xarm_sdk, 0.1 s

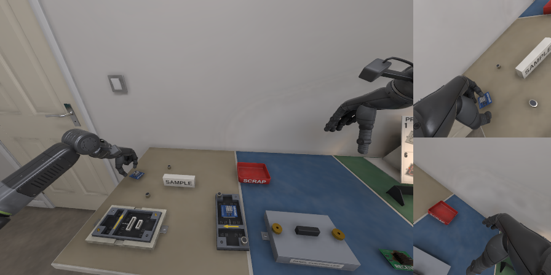R 534 -326 310, 0 0 -100, 100 0 0, 96, tips 15 -12 123, 21 106 124, 4 106 125, -13 107 122, -28 104 102. L 594 386 91, -1 -1 -100, -98 22 1, 23, tips 15 -21 124, 15 -73 125, 6 -44 73, -10 -40 65, -21 -39 59. Base. Camera 167 9 498, 87 9 -48, 10 -100 -1
right.set_servo_cartesian([534.4, -325.7, 310.2, -179.9, 0.0, 90.0])
right.set_gripper_position(850)
right.move_thumb(15.0, -12.0, 123.1)
right.move_index(21.1, 105.6, 124.2)
right.move_middle(3.9, 106.3, 125.3)
right.move_ring(-12.5, 106.7, 121.6)
right.move_little(-28.1, 104.3, 102.2)
left.set_servo_cartesian([594.3, 386.2, 91.3, 179.6, -0.5, -102.5])
left.set_gripper_position(201)
left.move_thumb(15.3, -20.7, 124.0)
left.move_index(15.2, -73.2, 125.1)
left.move_middle(6.2, -43.6, 73.5)
left.move_ring(-9.7, -40.0, 65.4)
left.move_little(-21.4, -39.1, 59.1)
base.move(0.0, 0.0, 0.0)

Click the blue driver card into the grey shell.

right.set_servo_cartesian([534.6, -325.7, 310.1, -179.9, -0.1, 90.0])
left.set_servo_cartesian([641.5, 407.7, 76.8, 180.3, 0.3, -105.4])
left.set_gripper_position(169)
left.move_thumb(15.3, -23.9, 124.1)
left.move_index(15.2, -69.1, 125.3)
left.move_middle(6.2, -43.6, 74.6)
left.move_ring(-10.6, -40.0, 65.9)
left.move_little(-21.2, -39.1, 59.0)
base.move(0.0, 0.1, 0.0)
